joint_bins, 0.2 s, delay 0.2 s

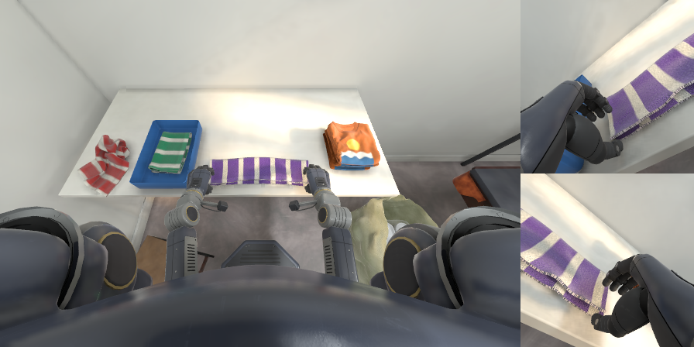R joints 16 -31 -11 116 7 -26 -14, 396 -186 43, 38 1 -93, 93 0 38, 44, tips 15 17 125, 21 76 125, 4 76 126, -13 77 122, -28 79 109. L joints 25 -32 -13 116 18 -28 -28, 394 197 42, 38 0 -93, -93 0 -38, 44, tips 15 -17 125, 21 -76 125, 4 -76 126, -12 -77 122, -28 -79 109. Torso joints 624. Base. Head 0 62. Camera 95 0 666, 47 0 -88, 0 -100 0

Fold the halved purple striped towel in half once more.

115 128 146 143 145 112 118 118 128 128 128 128 128 128 128 128 128 128 128 128 128 128 128 122 138 131 141 131 97 127 120 128 128 128 128 128 128 128 128 128 128 128 128 128 128 128 128 128 128 128 128 128
